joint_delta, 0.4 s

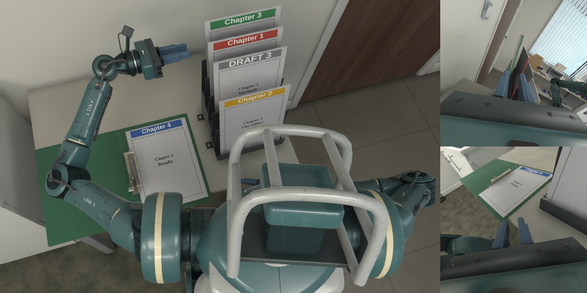R joints 39 47 -99 131 -6 -29 -133, 254 19 82, 29 81 -50, 94 -34 -1, 20. L joints 45 51 -33 90 -45 55 -50, 547 180 363, 31 -95 -5, -91 -31 29, 20. Torso joints 402. Base. Camera -75 139 1235, 37 -5 -93, -2 -100 5

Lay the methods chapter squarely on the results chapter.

R500500500500500501500500 L564407474449467493474500 B500500500
